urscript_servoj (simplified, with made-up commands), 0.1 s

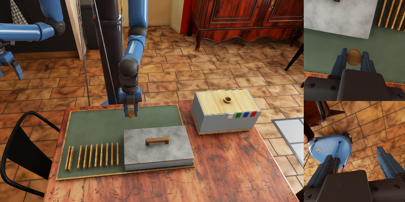R joints 29 -3 116 0 -113 -29, 364 -376 202, 0 0 -100, 0 -100 0, 94. L joints 1 3 98 -1 -91 10, 492 227 142, 17 3 -99, 19 -98 1, 32. Torso joints 817. Base. Camera 1110 353 843, -71 -4 -70, -8 100 2
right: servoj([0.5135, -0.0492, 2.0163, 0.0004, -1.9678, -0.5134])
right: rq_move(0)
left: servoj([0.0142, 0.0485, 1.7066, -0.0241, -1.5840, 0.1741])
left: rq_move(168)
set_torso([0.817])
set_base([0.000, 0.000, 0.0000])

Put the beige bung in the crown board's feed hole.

left: servoj([0.1516, 0.0323, 1.7716, -0.0067, -1.6323, 0.0389])
left: rq_move(255)
set_base([0.000, 0.000, 0.0005])
